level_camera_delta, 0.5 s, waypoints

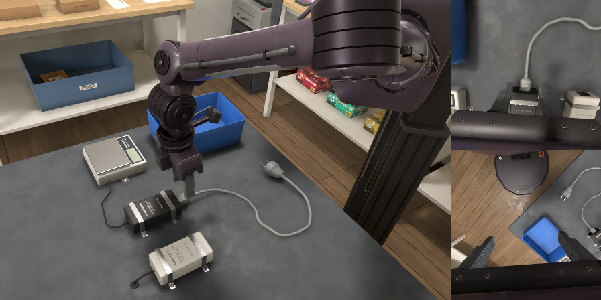R 140 299 847, 0 100 0, -15 0 -99, 110. L -47 564 541, 9 99 5, 53 0 -85, 44. Camera 1428, 5 65 76, 100 -8 0

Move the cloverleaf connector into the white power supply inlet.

R500500500500500500500 L504544502
